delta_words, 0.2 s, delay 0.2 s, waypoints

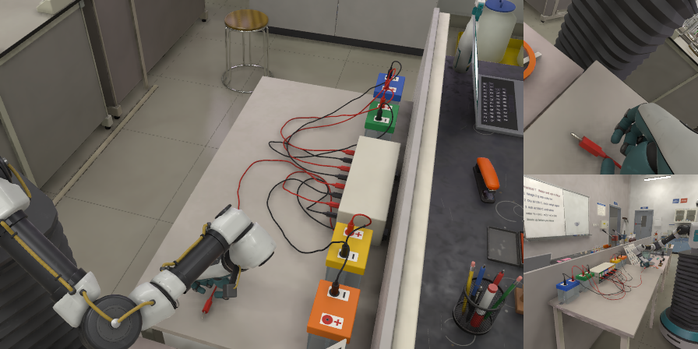R -116 1002 685, 0 100 0, -96 0 30, 11, tips 18 29 106, 18 65 107, 6 44 74, -10 40 66, -21 39 60. Base. Camera 1019, 0 67 74, 100 0 0

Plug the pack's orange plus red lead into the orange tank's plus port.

R left 1 down 2 away 1 tipaway 0 open 1t500500500i500500500m500500499r500501500l500500500 B500500500
